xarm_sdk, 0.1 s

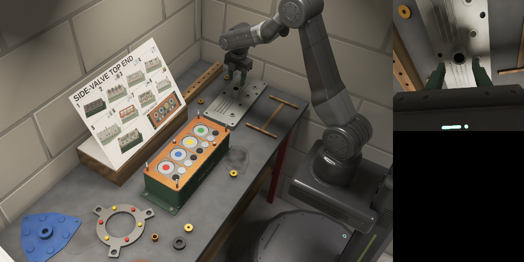R 572 -182 121, 0 0 -100, -100 8 0, 50. Base. Camera -27 996 1149, 39 -58 -71, -82 -57 0
arm.set_servo_cartesian([572.4, -182.2, 120.7, -179.9, 0.0, -94.9])
arm.set_gripper_position(385)
base.move(0.0, 0.0, 0.0)

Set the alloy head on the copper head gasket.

arm.set_servo_cartesian([571.7, -182.3, 110.1, -179.9, 0.0, -94.9])
base.move(0.0, 0.1, 0.0)
